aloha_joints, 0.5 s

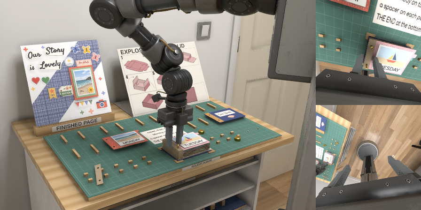R joints 158 7 -123 137 -27 33 -141, 305 -86 1318, 0 0 -100, 0 -100 0, 110. L joints 46 81 -107 129 -39 -39 -9, 188 436 905, 0 0 -100, 78 -63 0, 28. Torso joints 918. Base. Camera -842 189 1448, 89 27 -37, 30 -95 3
[0.811, 1.407, -1.872, 2.243, -0.678, -0.674, -0.152, 0.26, 2.754, 0.127, -2.146, 2.391, -0.473, 0.581, -2.468, 1.00, 0.918, 0.000, 0.000, 0.000]

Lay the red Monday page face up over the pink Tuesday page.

[0.862, 1.509, -1.827, 2.294, -0.765, -0.607, -0.395, 0.26, 2.754, 0.126, -2.146, 2.390, -0.473, 0.581, -2.467, 1.00, 0.918, 0.000, 0.000, 0.000]
